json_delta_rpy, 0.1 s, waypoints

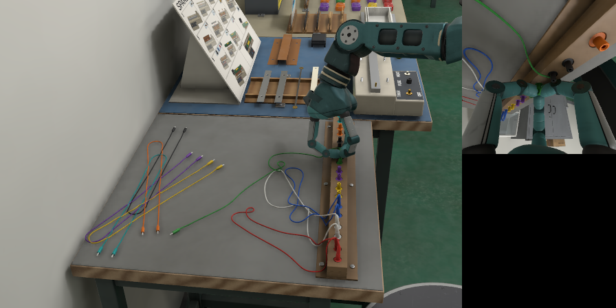R 312 -13 30, -23 33 -91, -97 -12 20, 1, tips 0 -9 135, 8 4 135, -7 4 135. Base. Camera 350 978 677, 16 -83 -54, -99 -16 -6

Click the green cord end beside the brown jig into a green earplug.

{"arm": {"position": {"x": -1.6, "y": 1.3, "z": 5.8}, "rotation": {"roll": 0.4, "pitch": -0.2, "yaw": 0.3}, "grip": 0.02, "thumb": {"thumb_x": 0.0, "thumb_y": 14.4, "thumb_z": -11.6}, "index": {"index_x": -19.0, "index_y": -11.0, "index_z": -16.9}, "middle": {"middle_x": 17.6, "middle_y": -9.8, "middle_z": -17.8}}}
